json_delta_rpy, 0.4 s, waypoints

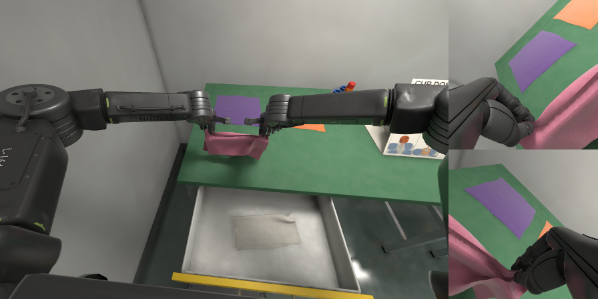R 591 -92 991, 0 0 -100, 100 -1 0, 0, tips 10 34 103, 19 41 105, 3 46 105, -10 38 102, -23 40 92. L 591 94 989, 0 0 -100, -100 1 0, 0, tips 11 -33 103, 17 -42 105, 4 -45 104, -11 -38 102, -23 -39 92. Base. Head 5 50. Camera 132 7 1441, 64 6 -77, 9 -100 0

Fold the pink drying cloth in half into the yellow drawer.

{"right": {"position": {"x": -0.1, "y": -0.2, "z": 0.4}, "rotation": {"roll": 0.0, "pitch": 0.1, "yaw": 0.0}, "thumb": {"thumb_x": 5.2, "thumb_y": 19.8, "thumb_z": -9.0}, "index": {"index_x": -3.0, "index_y": -14.7, "index_z": -7.0}, "middle": {"middle_x": 0.5, "middle_y": -6.1, "middle_z": -2.8}, "ring": {"ring_x": 0.0, "ring_y": -0.1, "ring_z": 0.0}, "little": {"little_x": 0.1, "little_y": 0.0, "little_z": 0.0}}, "left": {"position": {"x": -0.1, "y": 0.4, "z": 0.3}, "rotation": {"roll": 0.1, "pitch": 0.1, "yaw": 0.0}, "thumb": {"thumb_x": 4.0, "thumb_y": -17.8, "thumb_z": -7.5}, "index": {"index_x": -1.4, "index_y": 15.7, "index_z": -7.3}, "middle": {"middle_x": 0.2, "middle_y": 3.4, "middle_z": -2.1}, "ring": {"ring_x": 0.0, "ring_y": 0.1, "ring_z": 0.0}, "little": {"little_x": 0.0, "little_y": 0.1, "little_z": 0.0}}}
